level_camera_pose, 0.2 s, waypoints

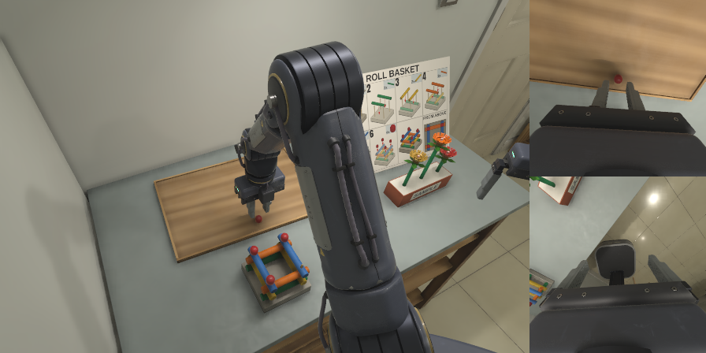R 524 508 439, 0 100 0, 96 0 -28, 110. L 9 680 533, 0 100 0, 89 0 46, 31. Base. Camera 1557, 3 72 69, 100 -4 0
R631627360500600500596500472110 L502670383500600500589500546031 B500500500

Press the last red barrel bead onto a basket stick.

L502672383500600500589500546031
